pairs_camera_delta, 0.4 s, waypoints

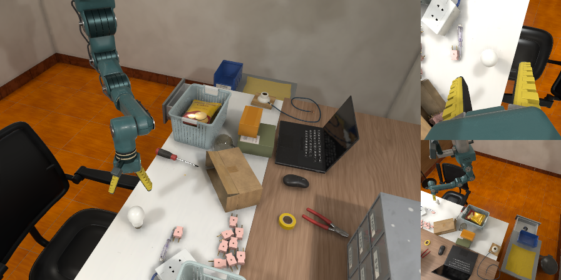R -266 169 1044, -1 88 48, -99 6 -13, 92. Base. Camera 1439, 4 -75 -66

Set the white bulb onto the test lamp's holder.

position x=+11 y=+43 z=+5 rotation rx=+11.7 ry=-0.3 rz=+1.5 | base forward=+0 left=+0 turn_left=+0.0
